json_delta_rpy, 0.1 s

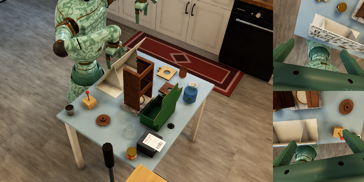R 468 -285 361, 0 0 -100, 0 -100 0, 110. L 449 115 444, 0 0 -100, 0 -100 0, 110. Base. Camera 1153 -1348 1402, -31 62 -72, 89 46 1

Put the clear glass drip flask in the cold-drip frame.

{"right": {"position": {"x": -0.3, "y": 6.0, "z": -1.7}, "rotation": {"roll": -0.6, "pitch": 0.3, "yaw": -2.5}, "grip": 0.64}, "base": {"forward": 0.0, "left": 0.4, "turn_left": 0.0}}
